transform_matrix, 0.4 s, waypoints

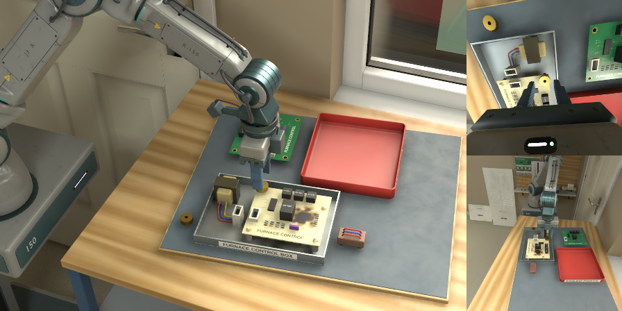R 594 150 80, 0 1 -100, -6 100 1, 38. Base. Camera 1000 -872 1122, -31 68 -67, 93 37 -5
matrix: -0.998 -0.063 0.003 0.594 -0.063 0.998 0.006 0.150 -0.004 0.006 -1.000 0.080; gripper: 0.038
base: 0.000 0.000 0.000

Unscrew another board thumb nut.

matrix: -0.998 -0.064 0.003 0.592 -0.064 0.998 0.005 0.151 -0.004 0.005 -1.000 0.054
